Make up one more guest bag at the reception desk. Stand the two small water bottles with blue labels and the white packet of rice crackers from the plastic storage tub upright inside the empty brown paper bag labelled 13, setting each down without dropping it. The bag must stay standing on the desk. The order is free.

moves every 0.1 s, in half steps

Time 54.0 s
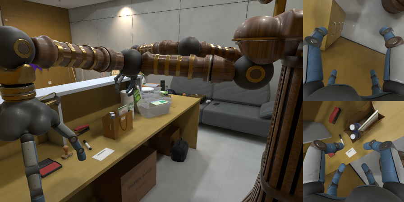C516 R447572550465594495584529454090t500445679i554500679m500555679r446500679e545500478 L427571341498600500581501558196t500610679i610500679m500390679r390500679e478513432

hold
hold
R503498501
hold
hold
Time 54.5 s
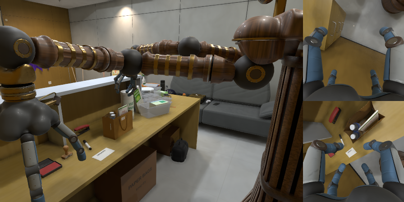C516 R447572550465594495584529454090t500445679i554500679m500555679r446500679e545500478 L427571341498600500581501558196t500610679i610500679m500390679r390500679e478513432

done
